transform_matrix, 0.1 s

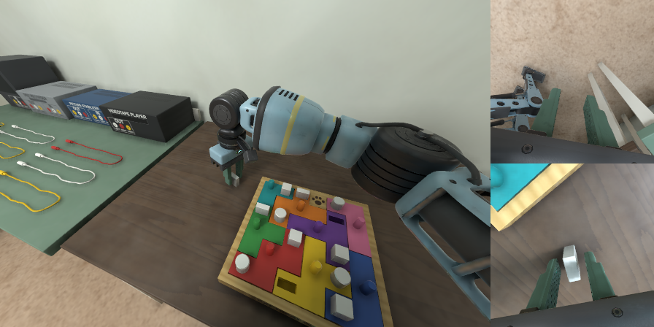R 587 13 29, 0 1 -100, -68 74 1, 31. L 171 503 113, 0 -1 -100, 96 26 0, 31. Base. Head -3 40. Camera 240 -4 378, 76 -4 -65, -5 -100 0
right matrix: -0.737 -0.676 0.000 0.587 -0.676 0.737 0.009 0.013 -0.006 0.007 -1.000 0.029; gripper: 0.031
left matrix: -0.264 0.965 0.004 0.171 0.965 0.264 -0.009 0.503 -0.010 0.002 -1.000 0.113; gripper: 0.031
base: 0.000 0.000 0.000
head: -0.049 0.706

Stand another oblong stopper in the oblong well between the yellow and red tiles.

right gripper: 0.000
left matrix: -0.263 0.965 0.004 0.171 0.965 0.263 -0.009 0.503 -0.010 0.002 -1.000 0.113
head: -0.047 0.706
